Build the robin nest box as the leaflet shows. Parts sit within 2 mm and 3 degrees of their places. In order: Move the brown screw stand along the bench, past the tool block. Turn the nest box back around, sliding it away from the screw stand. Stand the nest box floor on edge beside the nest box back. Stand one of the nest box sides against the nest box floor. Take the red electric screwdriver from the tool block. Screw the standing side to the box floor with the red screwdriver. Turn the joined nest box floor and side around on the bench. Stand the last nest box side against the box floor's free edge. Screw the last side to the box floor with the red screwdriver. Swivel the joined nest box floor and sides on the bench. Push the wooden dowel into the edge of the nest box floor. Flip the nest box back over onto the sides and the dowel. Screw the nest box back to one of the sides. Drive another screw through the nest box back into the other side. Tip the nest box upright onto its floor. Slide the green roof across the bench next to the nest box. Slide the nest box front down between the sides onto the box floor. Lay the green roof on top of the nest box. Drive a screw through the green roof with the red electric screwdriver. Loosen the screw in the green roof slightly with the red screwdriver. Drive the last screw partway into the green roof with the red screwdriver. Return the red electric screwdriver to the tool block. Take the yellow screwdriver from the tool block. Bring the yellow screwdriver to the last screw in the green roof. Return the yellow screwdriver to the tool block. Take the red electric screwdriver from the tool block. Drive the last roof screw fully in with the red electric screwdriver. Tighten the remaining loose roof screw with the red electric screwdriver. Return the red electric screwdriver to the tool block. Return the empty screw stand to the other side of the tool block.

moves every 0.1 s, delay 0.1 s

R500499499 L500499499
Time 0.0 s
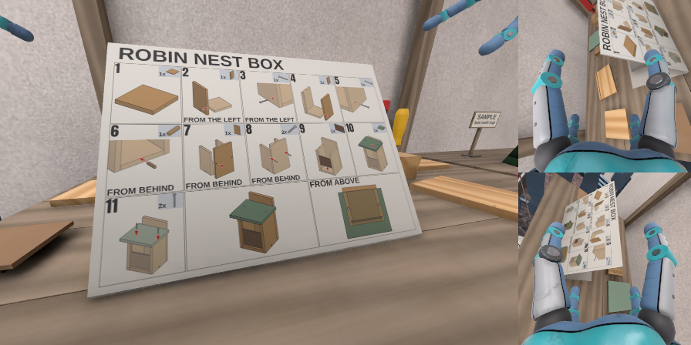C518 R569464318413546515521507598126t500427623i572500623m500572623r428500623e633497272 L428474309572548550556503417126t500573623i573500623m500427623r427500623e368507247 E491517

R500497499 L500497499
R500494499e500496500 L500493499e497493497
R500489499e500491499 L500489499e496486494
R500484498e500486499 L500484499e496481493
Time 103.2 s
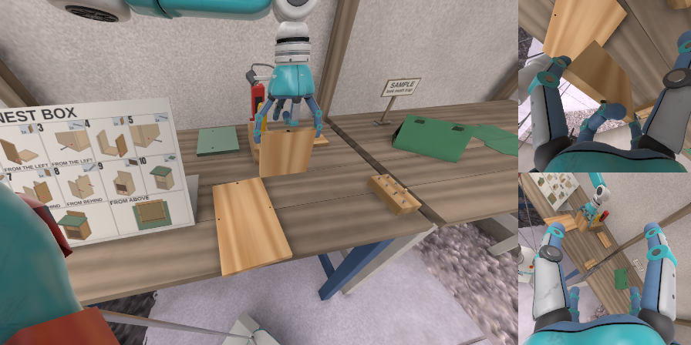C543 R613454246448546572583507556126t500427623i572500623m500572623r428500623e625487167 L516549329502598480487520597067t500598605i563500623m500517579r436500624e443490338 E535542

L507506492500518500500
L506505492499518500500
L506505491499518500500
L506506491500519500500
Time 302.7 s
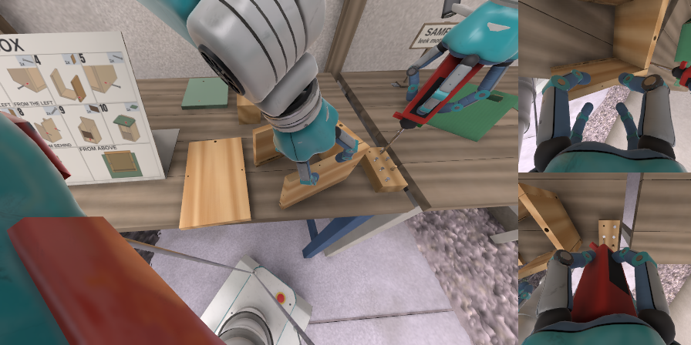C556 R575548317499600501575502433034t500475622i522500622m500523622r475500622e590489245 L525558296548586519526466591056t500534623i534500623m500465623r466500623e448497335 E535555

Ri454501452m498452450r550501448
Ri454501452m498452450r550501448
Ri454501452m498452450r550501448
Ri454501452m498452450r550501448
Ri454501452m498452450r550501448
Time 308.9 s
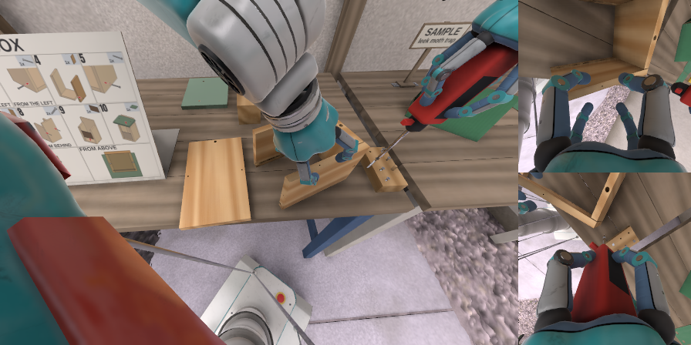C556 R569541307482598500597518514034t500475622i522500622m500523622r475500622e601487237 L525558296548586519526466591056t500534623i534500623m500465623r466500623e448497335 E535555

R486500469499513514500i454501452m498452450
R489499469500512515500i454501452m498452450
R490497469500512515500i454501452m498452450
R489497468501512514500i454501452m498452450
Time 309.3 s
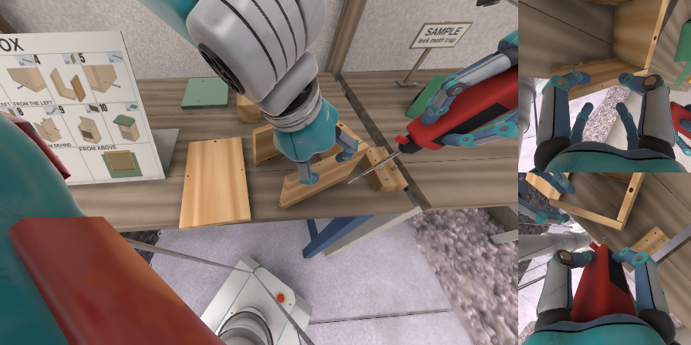C556 R563541293459591506591541493034t500476622i522500622m500523622r475500622e610499220 L525558296548586519526466591056t500534623i534500623m500465623r466500623e448497335 E535555

R490496467502512514500i454501452m498452450
R492495468502512514500i454501452m498452450
R493495467503512514500i454501452m498452450
R495497466504512514500i454501452m498452450
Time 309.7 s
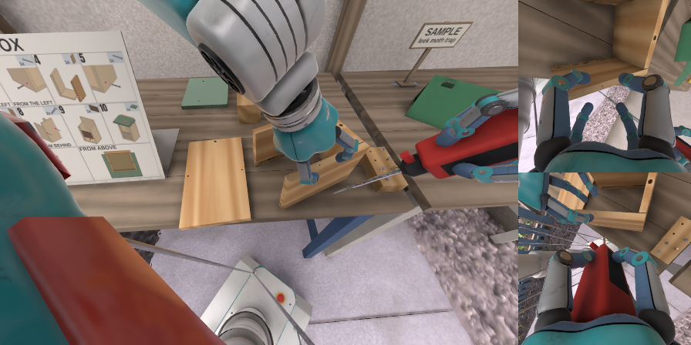C556 R559540281445582516580557481034t500476622i522500622m500523622r475500622e613505206 L525558296548586519526466591056t500534623i534500623m500465623r466500623e448497335 E535555

R498499467504512514500i454501452m498452450
R501501468505512513500i454501452m498452450
R505507471506512513500i454501452m498452450e490515443
R508513475506512513500i454501452m498452450
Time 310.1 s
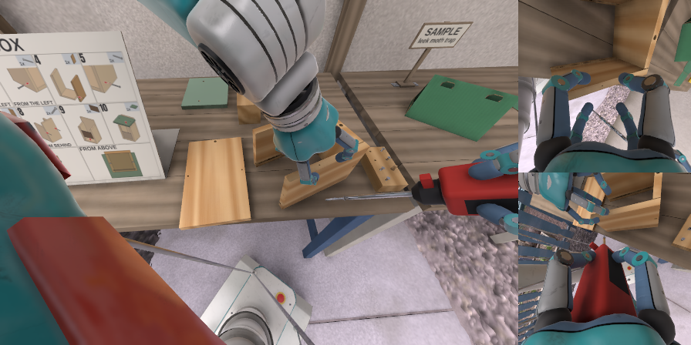C556 R558540267434566535560575472034t500476622i522500622m500523622r475500622e612513176 L525558296548586519526466591056t500534623i534500623m500465623r466500623e448497335 E535555

R509518480507512512500i454501452m498452450
R512522486507512512500i454501452m498452450
R514526491508512512500i454501452m498452450 L501498503500500501500
R514528496509512511500i454501452m498452450 L505497507499500503500
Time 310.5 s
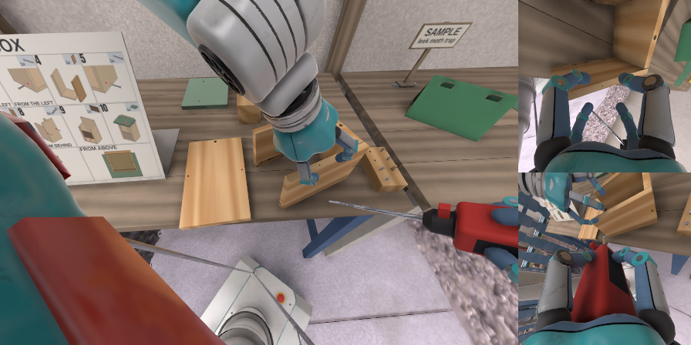C556 R562549259431549553539587471034t500476622i522500622m500523622r475500622e603519157 L525558296548586519526466591056t500534623i534500623m500465623r466500623e448497335 E535555

R513529498509513510500i454501452m498452450 L510494514497500507500
R513529500509513510500i454501452m498452450 L514492520496500510500
R512529502510512509500i454501452m498452450 L519492527495499513500
R511530503511512509500i454501452m498452450 L523495532493499515500
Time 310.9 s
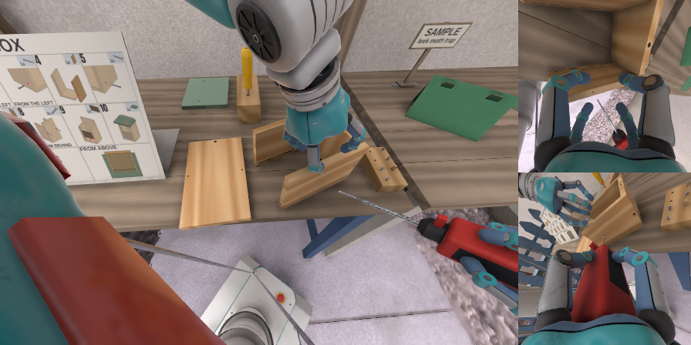C556 R567560259435532569522595477034t500476622i522500622m500523622r475500622e592527152 L529556302540590516529471592056t500534623i534500623m500465623r466500623e452492337 E535555

R511530504511512509500i454501452m498452450 L525498535492499516500
R511529504511512508500i454501452m498452450 L524502535493500517500
R509525504510511506500i454501452m498452450r550501448 L522506531493500515500
R507522504509510505500i454501452m498452450r550501448 L519508526494499513500
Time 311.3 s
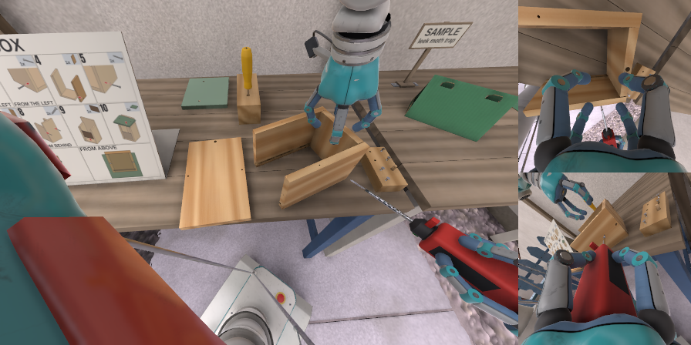C556 R573573261446511584506599491034t500476622i522500622m500523622r475500622e575537156 L539556316517598507533488594056t500534623i534500623m500465623r466500623e464484336 E535555

R505517503507508504500i454501452m498452450r550501448 L514507520496499510500
R504511502505505503500i454501452m498452450r550501448 L508504514498500507500
R503504502i454501452m498452450r550501448 L504502507499500503500
R500500500501501500500i454501452m498452450r550501448
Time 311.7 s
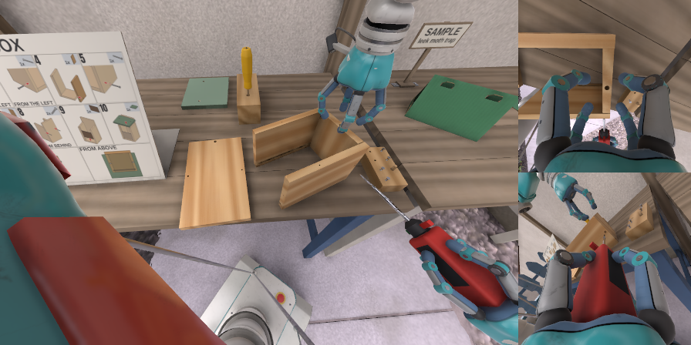C556 R576581262457498590499600502034t500476622i522500622m500523622r475500622e567542164 L545560325500600500533500594056t500534623i534500623m500465623r466500623e476485330 E535555

Ri454501452m498452450r550501448
Ri454501452m498452450r550501448
Ri454501452m498452450r550501448
Ri454501452m498452450r550501448 L499499500
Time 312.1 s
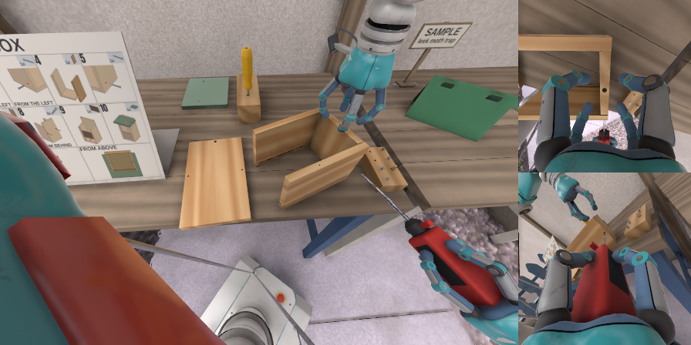C556 R576581263457497590499600502034t500476622i522500622m500523622r475500622e567542164 L546560325500600500533500594056t500534623i534500623m500465623r466500623e476485330 E535555

Ri454501452m498452450r550501448
Ri454501452m498452450r550501448 L499499500
Ri454501452m498452450r550501448 L499499500
Ri454501452m498452450r550501448
Ri454501452m498452450r550501448
Ri454501452m498452450r550501448
Ri454501452m498452450r550501448 L499499499
Ri454501452m498452450r550501448 L500501498
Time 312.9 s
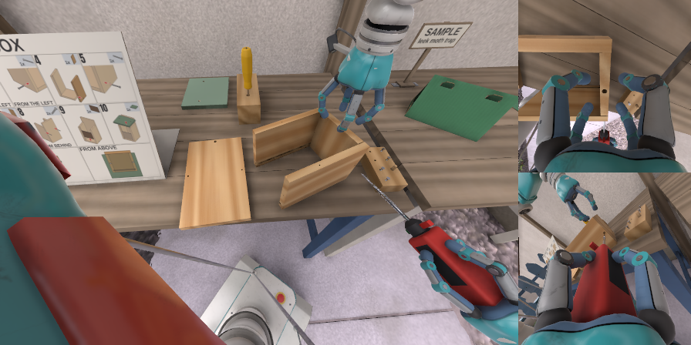C556 R576581262457497590499600502034t500476622i522500622m500523622r475500622e567542164 L546560326501600500533500594056t500534623i534500623m500465623r466500623e476485330 E535555

Ri454501452m498452450r550501448 L500505498500500501500
Ri454501452m498452450r550501448 L500510497
Ri454501452m498452450r550501448 L500514497500501500500
Ri454501452m498452450r550501448 L500518497500501500500
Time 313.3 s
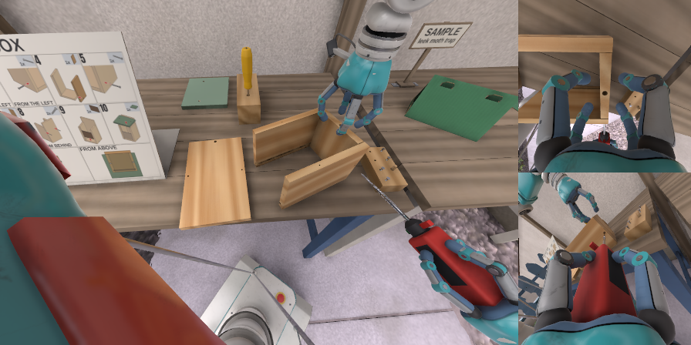C556 R576581262457497590499600502034t500476622i522500622m500523622r475500622e567542164 L546564325500600500533500594056t500534623i534500623m500465623r466500623e477488328 E535555

Ri454501452m498452450r550501448 L500520498
Ri454501452m498452450r550501448 L500522498
Ri454501452m498452450r550501448 L500520499
Ri454501452m498452450r550501448 L499517500
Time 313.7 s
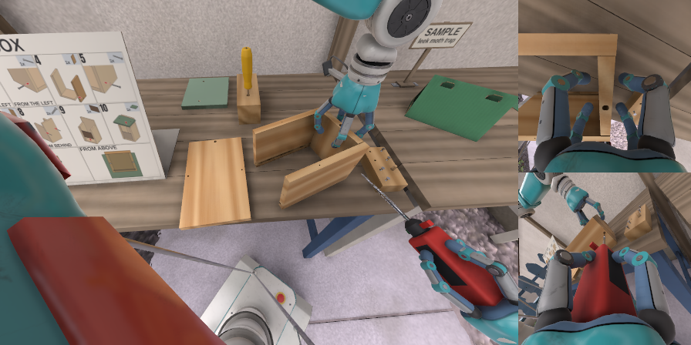C556 R576581262457497590499600502034t500476622i522500622m500523622r475500622e567542164 L546573324499600500534500594056t500534623i534500623m500465623r466500623e479493325 E535555

Ri454501452m498452450r550501448 L499513500
Ri454501452m498452450r550501448 L500509500
Ri454501452m498452450r550501448 L500505499
Ri454501452m498452450r550501448
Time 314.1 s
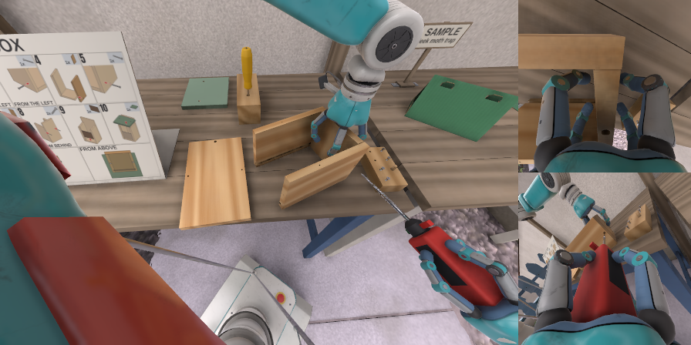C556 R576581262457497590499600502034t500476622i522500622m500523622r475500622e567542164 L546578324499600500534500594056t500534623i534500623m500465623r466500623e480496323 E535555

Ri454501452m498452450r550501448
Ri454501452m498452450r550501448
Ri454501452m498452450r550501448
Ri454501452m498452450r550501448
Ri454501452m498452450r550501448
Ri454501452m498452450r550501448 L500498499
Ri454501452m498452450r550501448
Ri454501452m498452450r550501448
Ri454501452m498452450r550501448
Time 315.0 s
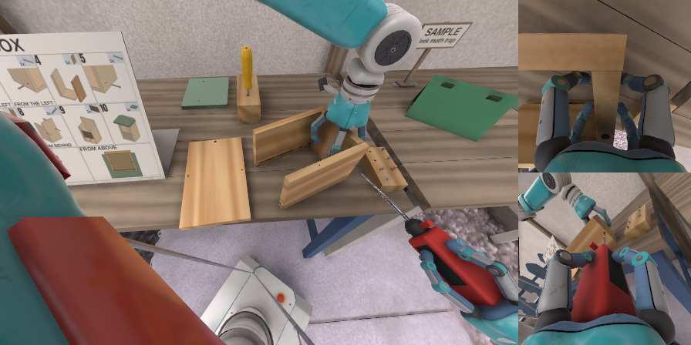C556 R576581262457497590499600502034t500476622i522500622m500523622r475500622e567542164 L546579324500600500534500594056t500534623i534500623m500465623r466500623e480496323 E535555

Ri454501452m498452450r550501448
Ri454501452m498452450r550501448 Li499500500m500501500r501500500
Ri454501452m498452450r550501448 Lt500496500i496500500m500505500r505500500
Ri454501452m498452450r550501448
Ri454501452m498452450r550501448 Lt500496500i496500500m500505500
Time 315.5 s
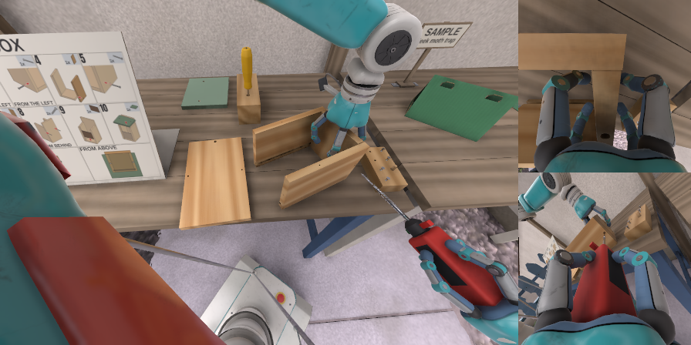C556 R576581262457497590499600502034t500476622i522500622m500523622r475500622e567542164 L546579324500600500534500594054t500534623i534500623m500466623r467500623e480496323 E535555

Ri454501452m498452450r550501448 Lt500496500i496500500m500505500r504500500
Ri454501452m498452450r550501448 Lt500496500i496500500m500505500r504500500
Ri454501452m498452450r550501448 Lt500496500i496500500m500505500r504500500
Ri454501452m498452450r550501448 Lt500496500i496500500m500505500r504500500
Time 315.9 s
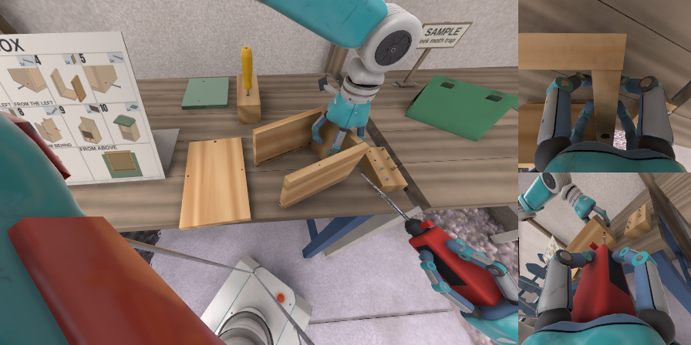C556 R576581262457497590499600502034t500476622i522500622m500523622r475500622e567542164 L546579324500600500534500594042t500528623i529500623m500472623r472500623e480496323 E535555

Ri454501452m498452450r550501448 Lt500496500i496500500m500505500r504500500
Ri454501452m498452450r550501448 Lt500496500i496500500m500505500r504500500
Ri454501452m498452450r550501448 Lt500496500i496500500m500505500r504500500
Ri454501452m498452450r550501448 Lt500496500i496500500m500505500r504500500
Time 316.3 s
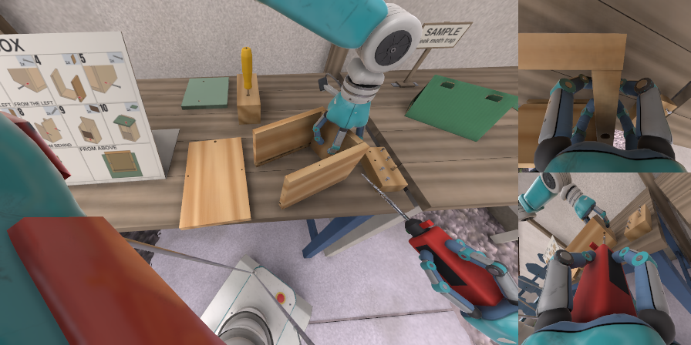C556 R576581262457497590499600502034t500476622i522500622m500523622r475500622e567542164 L546579324500600500534500594031t500523623i524500623m500479623r477500623e480496323 E535555

Ri454501452m498452450r550501448 Lt500496500i496500500m500505500r504500500
Ri454501452m498452450r550501448 Lt500496500i496500500m500505500r505500500
Ri454501452m498452450r550501448 Lt500501500i496500500m500503500r505500500
Ri454501452m498452450r550501448 Li496500500m500500499r499500500
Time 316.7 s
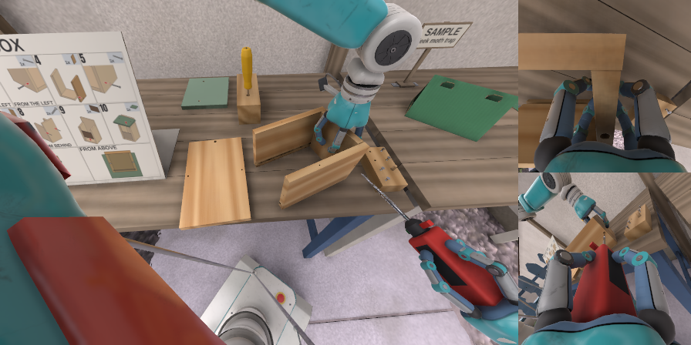C556 R576581262457497590499600502034t500476622i522500622m500523622r475500622e567542164 L546579324500600500534500594024t500519623i520500623m500482624r480500623e480496323 E535555

Rm498452450r550501448 Li496500500m500500499r499500499
Rm498452450r550501448 Li495500500
Rm498452450r550501448 Lt500488495i484500491m500519491r519500491
Rm498452450r550501448 Lt500472483i465500471m500538470r539500471
Rm498452450r550501448 Lt500470479i462500465m500540465r542500465
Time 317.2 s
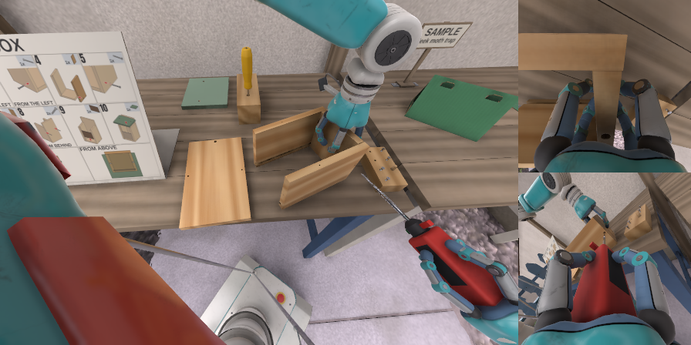C556 R576581262457497590499600502034t500476622i522500622m500523622r475500622e567542164 L546579324500600500534500594020t500519622i514500622m500485622r482500622e480496323 E535555

Rm498452450r550501448 Li463500465m500539464r541500464
Rm498452450r550501448 Lt500472479i462500464m500539463r542500463
Rm498452450r550501448 Li462500462m500540461r542500461
Rm498452450r550501448 Lt500471478i461500461m500541460r543500460
Ri454501452m498452449r550501448 Lt500470477i460500460m500541458r544500458
R499498501i454501452m498452449r550501448 Lt500470476i460500458m500542456r544500456
R498498502m498452450r550501448 Lt500469475i459500457m500542455r544500455
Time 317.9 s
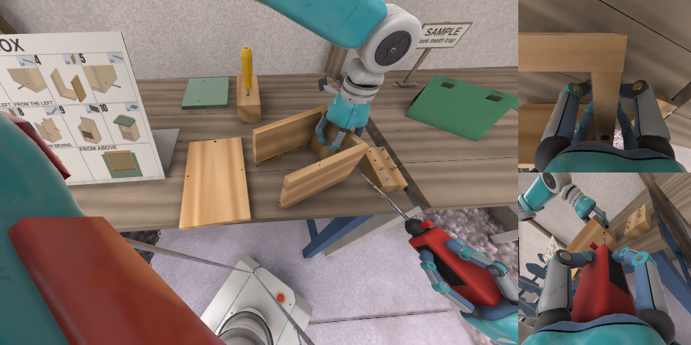C556 R576581262457497590499600502034t500476622i522500622m500523622r475500622e567542164 L546579324499600500534501594018t500517621i514500622m500486622r482500622e480496322 E535555

R497496504499500499500m498452450r550501448 Li459500455m500543453r545500453
R496495506m498452450r550501448 Lt500468474i459500454m500543452r545500452
R496496506i454501452m498452449r550501448 Lt500468473i458500453m500543451r545500451
R497496506499500500500i454501452m498452449r550501448 Lt500467472i458500451m500544449r546500449
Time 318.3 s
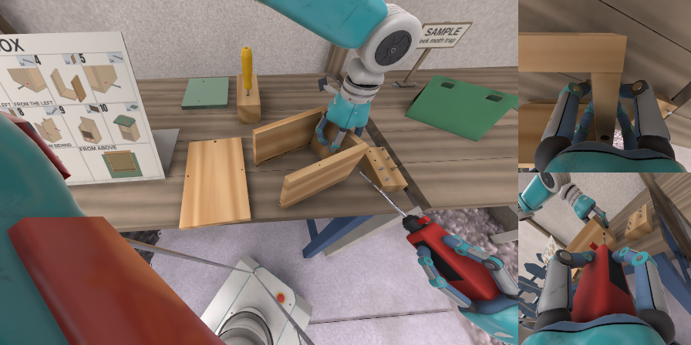C556 R575581264457499590500600501034t500476622i522500622m500523622r475500622e567542164 L546579324499600500534501594017t500517621i514500622m500486622r482500622e480496322 E535555

R498497505m498452450r550501448 Lt500467471i458500450m500544447r546500447
R498497503m498452450r550501448 Li457500449m500544446r546500446
Ri454501452m498452449r550501448 Lt500466470i457500448m500544445r546500445
Ri454501452m498452449r550501448 Li457500447m500544444r546500444
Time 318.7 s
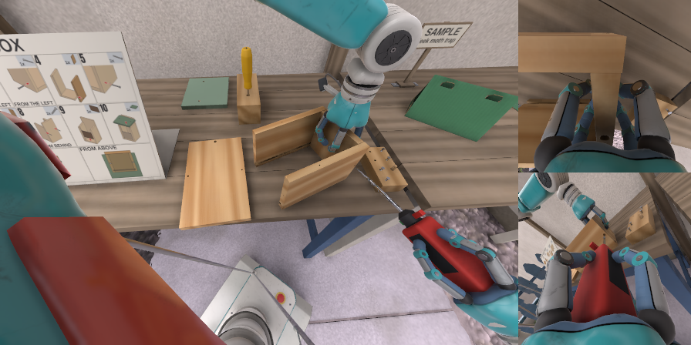C556 R574580267457500590500600500034t500476622i522500622m500523622r475500622e567542165 L546579324499600500534501594017t500516621i514500622m500486622r482500622e480496322 E535555

Ri454501452m498452449r550501448
Rm498452450r550501448
Rm498452450r550501448
R499499500i454501452m498452449r550501448
Ri454501452m498452449r550501448
R498500502501500500500i454501452m498452449r550501448
R497499503i454501452m498452449r550501448
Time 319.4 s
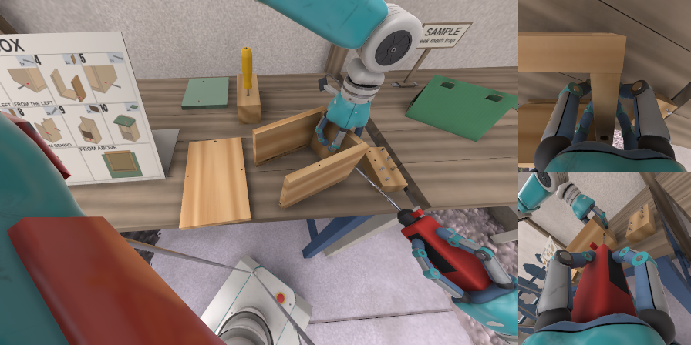C556 R573580267457499590500600500034t500476622i522500622m500523622r475500622e566542166 L546579324499600500534501594017t500516621i514500622m500486622r482500622e480496322 E535555

R497498504i454501452m498452449r550501448
R497498504i454501452m498452449r550501448
R497498504i454501452m498452449r550501448
R497498504i454501452m498452449r550501448
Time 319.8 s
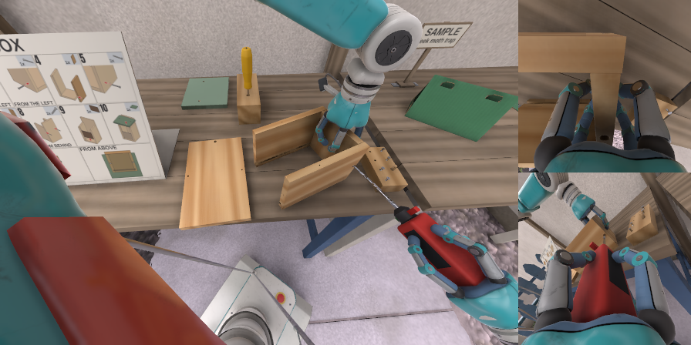C556 R573581269457499590500600501034t500476622i522500622m500523622r475500622e566542167 L546579324499600500534501594017t500516621i514500622m500486622r482500622e480496322 E535555

R497498505i454501452m498452449r550501448
R497499504i454501452m498452449r550501448
R498499504i454501452m498452449r550501448
R498498504t500539470i454501452m498452449r550501448
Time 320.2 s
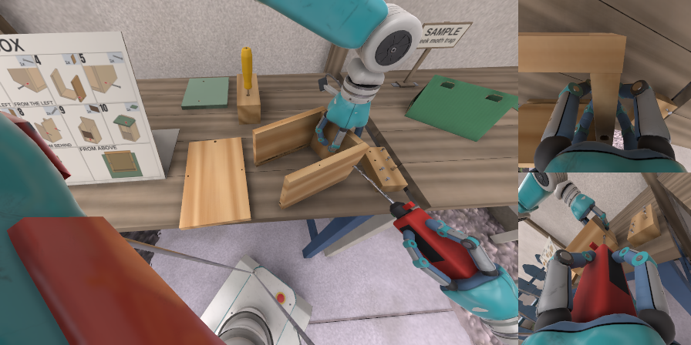C556 R571581271457499590500600501034t500476622i522500622m500523622r475500622e566543169 L546579324499600500534501594017t500516621i514500622m500486622r482500622e480496322 E535555

R497498504i454501452m498452449r550501448 Lr546500442
R497498503i454501453m498452450r550501448
Ri454501453m498452450r550501448 Li457499448m500544443r546499443
R498497502i454501453m498452450r550501448
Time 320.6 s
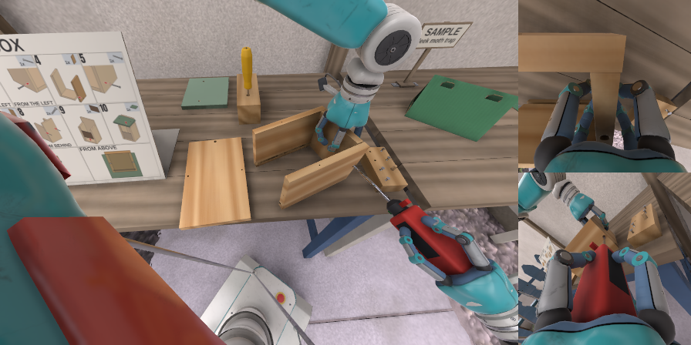C556 R571581272457499590500600501034t500476622i522500622m500523622r475500622e566543169 L546579324499600500533501594017t500516621i514500622m500486622r482500622e480496323 E535555

Ri454501452m498452449r550501448
R500498499i454501453m498452450r550501448 L499499499500500500500
Ri454501453m498452450r550501448
Ri454501452m498452449r550501448
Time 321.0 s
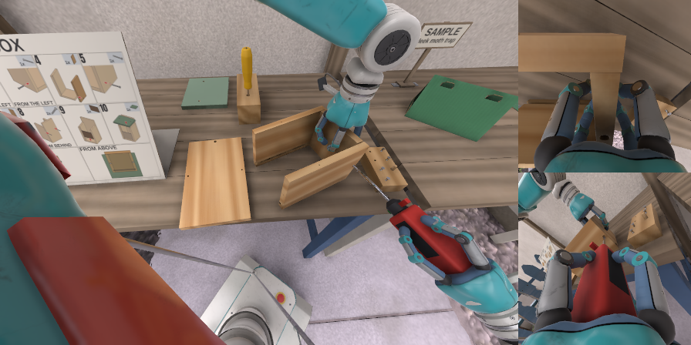C556 R571581272457499590500600501034t500476622i522500622m500523622r475500622e566543169 L546579324499600499533501594017t500516621i514500622m500486622r482500622e480496322 E535555

Ri454501452m498452449r550501448
Ri454501453m498452450r550501448
Ri454501453m498452450r550501448
R499497500i454501453m498452450r550501448
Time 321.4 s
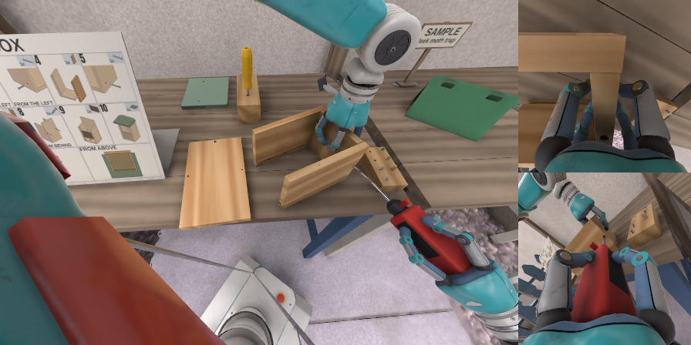C556 R571581272457499590500600501034t500476622i522500622m500523622r475500622e566543170 L546579324499600499533501594017t500516621i514500622m500486622r482500622e480496322 E535555

Ri454501452m498452449r550501448 L500498499
R498498501i454501452m498452449r550501448 L500498498
R498498501i454501453m498452450r550501448
R497497502i454501453m498452450r550501448 L501498497
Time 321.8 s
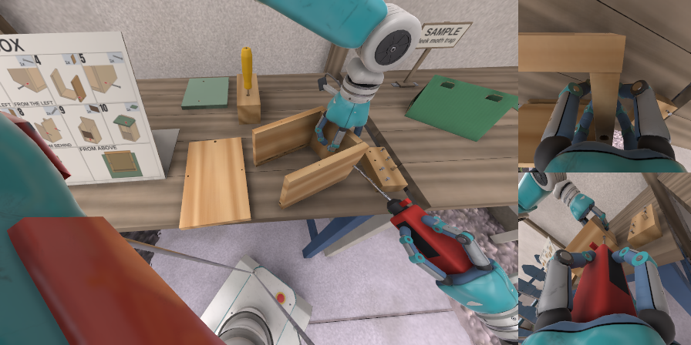C556 R571581272457499590500600501034t500476622i522500622m500523622r475500622e566543169 L546579325499600500533501594017t500516621i514500622m500486622r482500622e480496322 E535555

R497497503i454501453m498452450r550501448 L501498496
R497498503i454501452m498452449r550501448 L502498495
R497498504i454501452m498452449r550501448 Lt500467471i457499448r546499442
R496497504i454501453m498452450r550501448 L503498494
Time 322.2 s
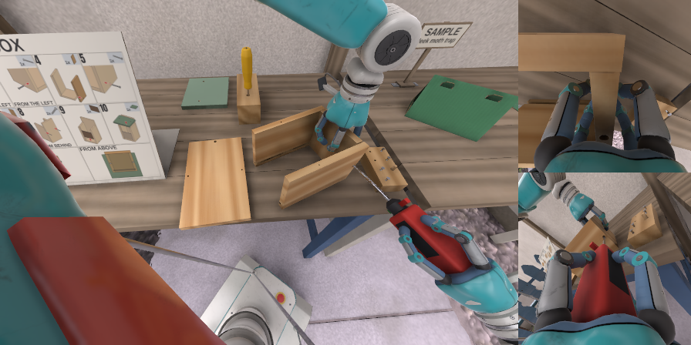C556 R571581273457499590500600501034t500476622i522500622m500523622r475500622e566543170 L546579325499600500533500594017t500516621i514500622m500486622r482500622e480496322 E535555

R496497505i454501453m498452450r550501448 L503498493
R496497505i454501453m498452450r550501448 L503498492
Ri454501453m498452450r550501448 Lt500466468i457500446m500544444r546500445
Ri454501453m498452450r550501448
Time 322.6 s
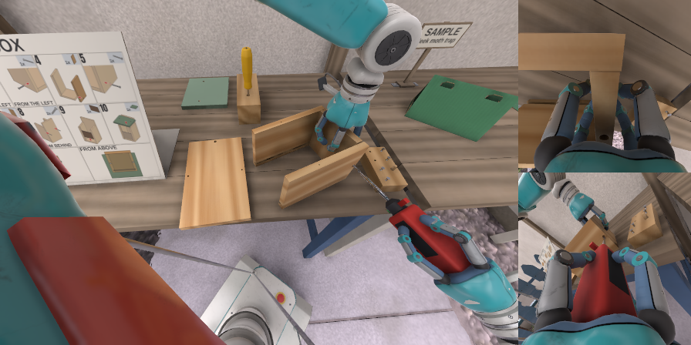C556 R571581273457499590500600501034t500476622i522500622m500523622r475500622e566543170 L546579325498600500533500594017t500516621i514500622m500486622r482500622e480496322 E535555

Ri454501453m498452450r550501448
Ri454501453m498452450r550501448
Ri454501453m498452450r550501448
Ri454501453m498452450r550501448
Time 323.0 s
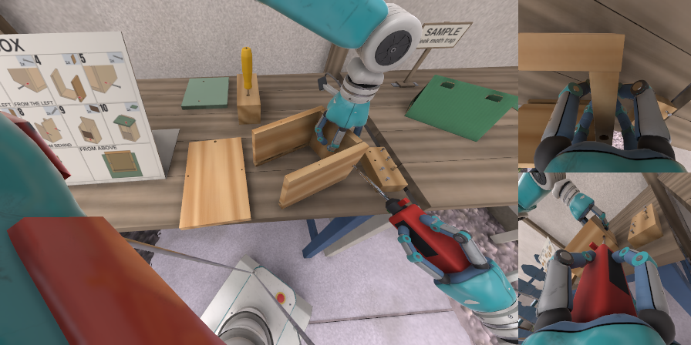C556 R571581273457499590500600501034t500476622i522500622m500523622r475500622e566543170 L546579325498600500533500594017t500516621i514500622m500486622r482500622e480496322 E535555

Ri454501453m498452450r550501448
Ri454501453m498452450r550501448
Ri454501453m498452450r550501448
Ri454501453m498452450r550501448
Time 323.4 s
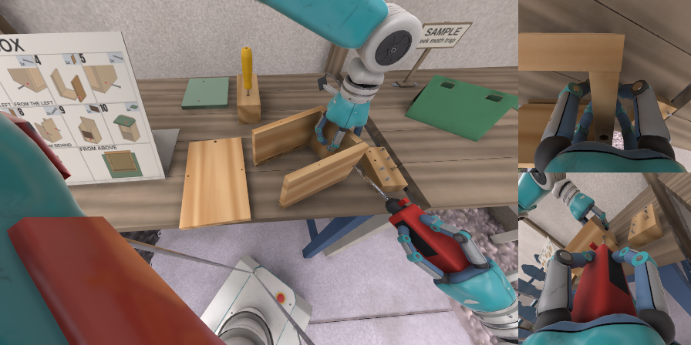C556 R571581273457499590500600501034t500476622i522500622m500523622r475500622e566543170 L546579325498600500533500594017t500516621i514500622m500486622r482500622e480496322 E535555

Ri454501453m498452450r550501448
R496497505i454501453m498452450r550501448
Ri454501453m498452450r550501448
R496497506i454501453m498452450r550501448
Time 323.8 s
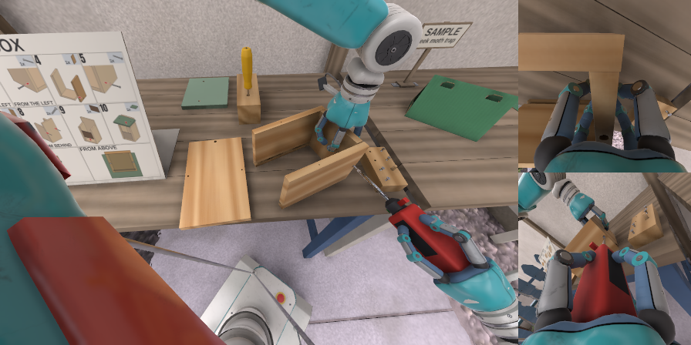C556 R570581273457499590500600501034t500476622i522500622m500523622r475500622e566543170 L546579325498600500533500594017t500516621i514500622m500486622r482500622e480496322 E535555

Ri454501453m498452450r550501448
R495497506i454501453m498452450r550501448
R495497506i454501453m498452450r550501448
Ri454501453m498452450r550501448
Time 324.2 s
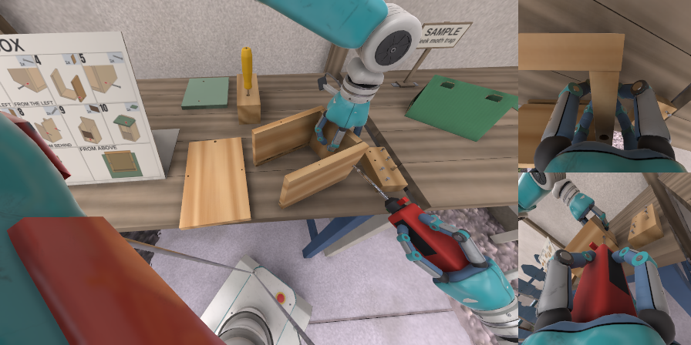C556 R570581273457499590500600501034t500476622i522500622m500523622r475500622e566543170 L546579325498600500533500595017t500516621i514500622m500486622r482500622e480496322 E535555

Ri454501453m498452450r550501448
R496497506i454501453m498452450r550501448
R495497507i454501453m498452450r550501448
Ri454501453m498452450r550501448
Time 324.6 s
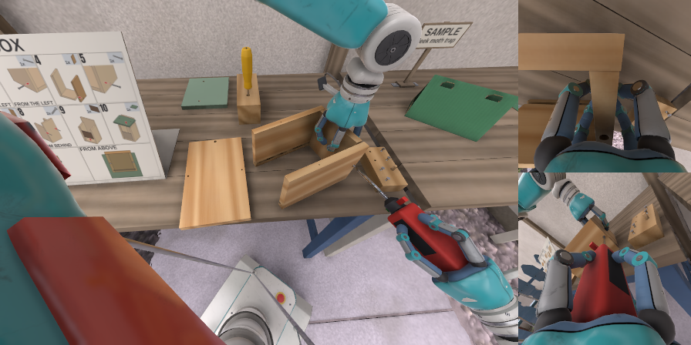C556 R570581274457499590500600501034t500475622i522500622m500523622r474500622e565543171 L546579325498600500533500595017t500516621i514500622m500486622r482500622e480496322 E535555

Ri454501453m498452450r550501448
Ri454501453m498452450r550501448
Ri454501453m498452450r550501448
Ri454501453m498452450r550501448
